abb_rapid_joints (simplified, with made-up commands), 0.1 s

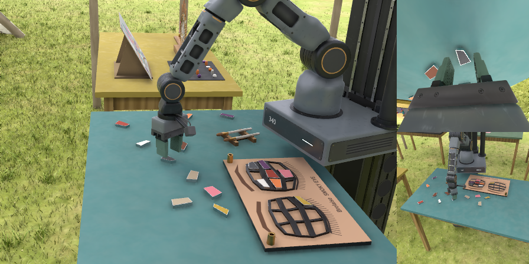R joints 13 47 104 1 30 -124, 498 -101 841, 0 1 -100, 94 35 0, 43. Torso joints 551. Base. Camera 1001 1039 1441, -42 -81 -40, -90 44 5
MoveAbsJ [13.1,46.6,103.7,0.6,29.9,-124.2], v10, fine, tool0;
g_MoveTo 43.1;
Set_torso [550.6];
Set_base [0.0,0.0,0.0];

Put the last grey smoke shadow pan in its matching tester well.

MoveAbsJ [13.4,48.0,102.5,0.2,29.4,-124.7], v80, fine, tool0;
Set_base [0.1,0.0,0.0];
